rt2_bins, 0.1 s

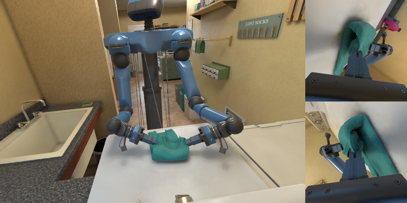R 536 -65 997, 21 88 -43, -37 -33 -87, 3. L 575 101 995, -17 -89 -43, 19 -45 87, 2. Base. Camera 1113 -103 1478, -91 7 -40, 11 99 -7

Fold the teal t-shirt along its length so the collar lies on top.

0 123 127 127 127 125 132 251 121 128 127 129 125 129 254 128 128 128
